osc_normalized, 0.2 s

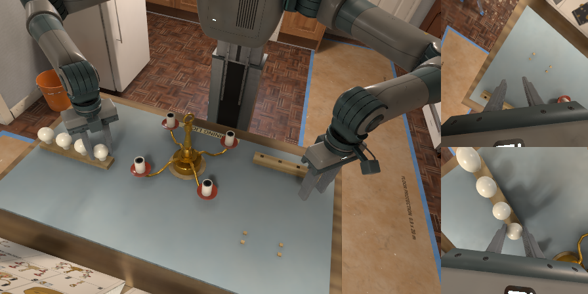R 635 -237 64, 0 0 -100, -78 62 0, 42. L 626 363 170, 0 0 -100, 69 -72 0, 44. Base. Camera 1111 212 757, -67 -13 -73, -30 95 10

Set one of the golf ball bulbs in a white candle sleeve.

[0.001, 0.007, 0.125, 0.000, 0.000, 0.000, 0.44, 0.000, 0.000, 0.000, 0.000, 0.000, 0.000, 0.31, 0.000, 0.000, 0.000]
